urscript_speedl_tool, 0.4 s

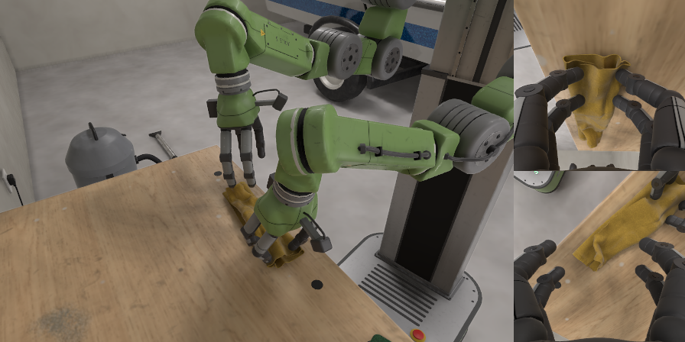R -29 396 579, 11 99 -12, -17 -10 -98, 94, tips 18 -57 147, 18 53 147, -18 54 147, -18 -53 147. L 19 462 442, -16 95 26, -86 0 -52, 35, tips 18 25 146, 18 -25 147, -18 -25 147, -18 25 147. Camera 1364, -1 58 82, 100 3 0

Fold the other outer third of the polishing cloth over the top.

speedl(in_tool([0.001, -0.001, 0.007, 0.00, 0.00, 0.00]), a=5) # right
rq_move(121) # right
set_thumb([0.000, 0.027, 0.000]) # right
set_index([0.000, -0.035, 0.000]) # right
set_middle([0.000, -0.034, 0.000]) # right
set_ring([0.000, 0.035, 0.000]) # right
speedl(in_tool([0.000, 0.000, 0.000, 0.00, 0.00, 0.00]), a=5) # left
rq_move(185) # left
set_thumb([0.000, 0.000, 0.000]) # left
set_index([0.000, 0.001, -0.003]) # left
set_middle([0.000, 0.000, 0.000]) # left
set_ring([0.000, 0.000, 0.000]) # left
